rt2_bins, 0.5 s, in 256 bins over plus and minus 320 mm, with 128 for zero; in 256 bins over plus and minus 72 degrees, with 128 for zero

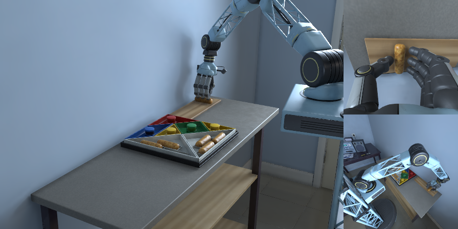R 666 -477 56, 2 18 -98, 18 97 18, 36, tips 0 -31 176, 30 29 178, 0 28 178, -30 29 179. Camera -6 1749 805, 34 -87 -35, -93 -36 0

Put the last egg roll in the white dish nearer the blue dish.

0 128 128 121 128 128 128 194 128 128 128 128 128 128 128 128 128 128 128 128
